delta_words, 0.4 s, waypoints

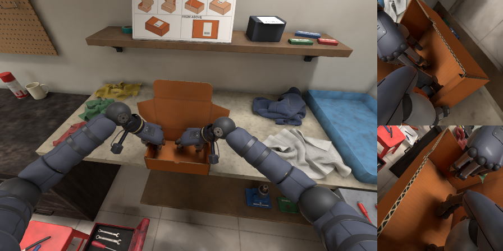R 6 554 428, -1 96 27, -98 -6 17, 51, tips 12 16 124, 23 81 125, 7 82 125, -10 41 64, -21 39 58. L -146 527 424, -18 94 30, -98 -20 4, 4, tips 16 -37 124, 23 -56 124, 5 -56 123, -11 -43 57, -22 -41 52. Base. Head 8 44. Camera 1393, 0 69 72, 100 0 0

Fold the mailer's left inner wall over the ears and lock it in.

R right 3 down 11 near 1 tipnear 1 tipright 1 open 5t503495501i501501500m500500500r500500499l500500500 L up 5 away 2 tipnear 9 cw 1 tipright 5 close 4t500495499i500498501m502498501r501502508l501502506 B500500500
